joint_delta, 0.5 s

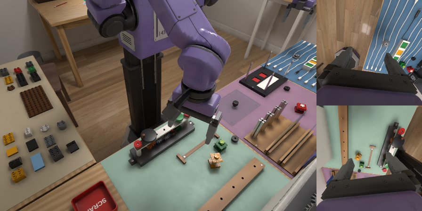R joints 155 5 1 105 9 -59 -92, 496 -262 1009, 0 0 -100, -93 -35 0, 94. L joints 169 50 -49 74 -4 -72 -117, 306 727 974, 0 0 -100, 100 7 0, 94. Torso joints 743. Base. Camera 690 -516 1404, -56 44 -71, 62 79 0

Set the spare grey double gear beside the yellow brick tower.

R503498502502501500502500 L506502494500500500495500 B525499429
